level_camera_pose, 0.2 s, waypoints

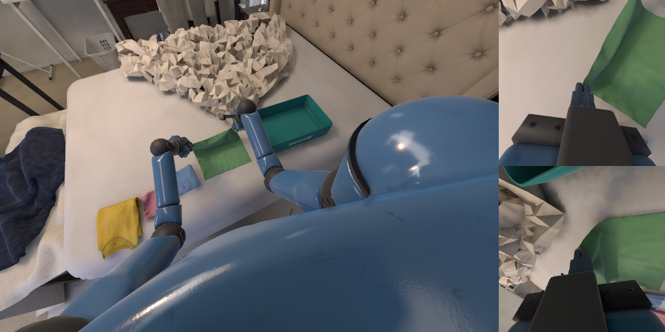R -77 687 608, -30 89 34, 28 43 -86, 2. L -299 689 489, 12 78 61, 70 37 -61, 2. Base. Camera 809, 0 88 47, 100 0 0
R481672402470589534528543414002 L425672372512578561570537439002 B500500500

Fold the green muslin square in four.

R481672401470589534528543414000 L426672371512578562570537439005
